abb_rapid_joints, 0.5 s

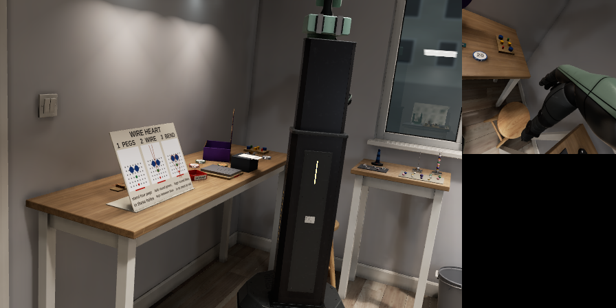R joints 38 5 126 33 -107 -42, 469 -160 193, 0 0 -100, 94 35 0, 115, tips 19 -13 148, 27 125 149, 5 126 150, -16 126 145. Torso joints 764. Base. Camera -2256 459 581, 98 -3 -20, -1 -100 9
MoveAbsJ [38.5,5.3,126.2,32.5,-107.3,-42.3], vmax, fine, tool0;
g_MoveTo 115.2;
Set_thumb [19.4,-12.8,147.5];
Set_index [27.3,125.1,149.1];
Set_middle [5.1,125.7,149.9];
Set_ring [-16.2,126.1,145.4];
Set_torso [763.7];
Set_base [0.0,0.0,0.0];

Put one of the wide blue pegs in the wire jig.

MoveAbsJ [38.6,5.3,126.0,32.7,-107.3,-42.4], vmax, fine, tool0;
Set_thumb [19.3,-12.8,147.6];
Set_ring [-16.3,126.1,145.5];
Set_base [7.3,0.0,0.7];
